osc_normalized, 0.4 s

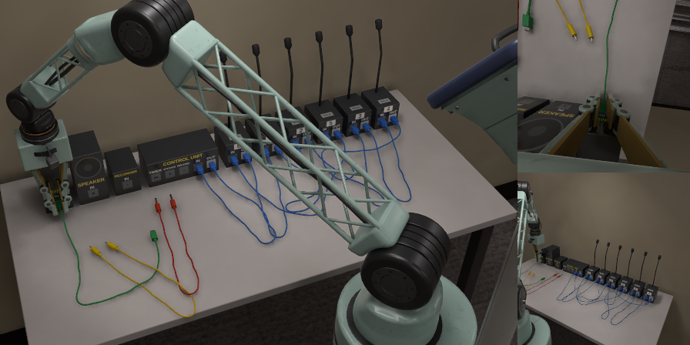R 622 -705 52, 0 -1 -100, 100 0 0, 14. Base. Camera 625 730 1317, -28 -70 -65, -93 37 0

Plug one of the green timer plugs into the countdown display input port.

[0.000, -0.002, 0.000, 0.007, -0.002, -0.001, 0.65, 0.000, 0.000, 0.000]
